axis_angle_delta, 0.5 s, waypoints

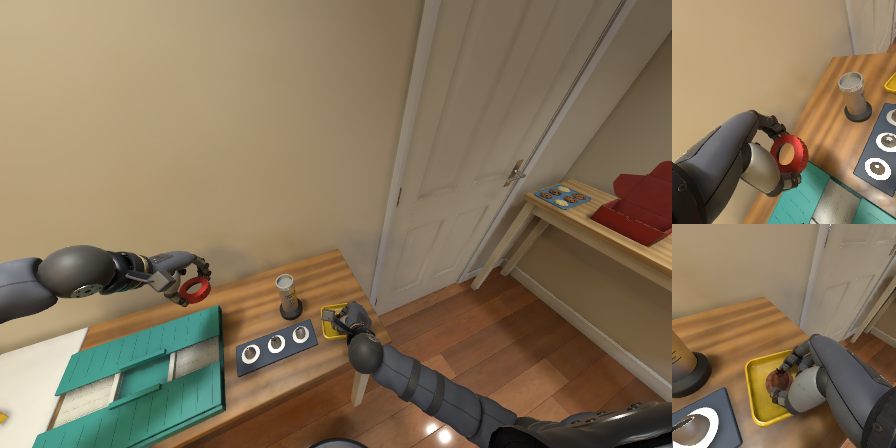R 448 -97 906, 35 40 -85, 75 -66 0, 15, tips 16 26 124, 16 67 125, 7 45 63, -10 43 56, -22 42 51. L 493 240 1112, 0 0 -100, -93 38 0, 51, tips 15 -13 124, 24 -80 126, 6 -79 125, -10 -43 55, -22 -42 51. Base. Camera 133 -18 1563, 74 -16 -65, -21 -98 0

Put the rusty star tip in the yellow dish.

right position: -0.1 0.4 3.0; rotation: 0.13 0.01 0.99 0.3; gripper: 2.8; thumb: 0.0 -0.9 0.0; index: 0.0 1.0 0.0; middle: 0.0 -0.1 0.9; ring: 0.0 -0.3 0.8; little: 0.1 -0.2 0.6
left position: 0.0 0.0 0.0; gripper: 3.6; thumb: 0.4 -4.4 -1.4; index: -0.1 2.1 -0.4; middle: -0.1 2.1 -0.7; ring: 0.0 0.0 0.0; little: 0.0 0.0 0.0
base: 0.0 0.0 0.0
